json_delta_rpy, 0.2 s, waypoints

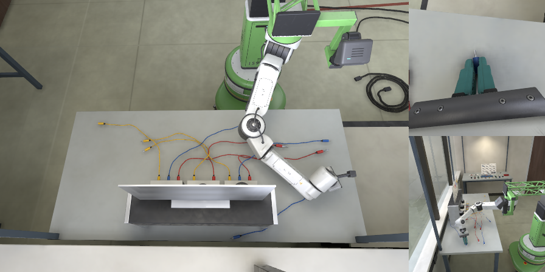R 835 246 18, -18 55 -82, 95 31 0, 10. Base. Camera 1107 -286 1181, -39 -4 -92, 0 100 -4

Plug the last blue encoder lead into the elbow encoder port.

{"arm": {"position": {"x": -7.0, "y": 1.0, "z": 24.6}, "rotation": {"roll": 0.0, "pitch": 0.0, "yaw": -0.5}, "grip": 0.00}}
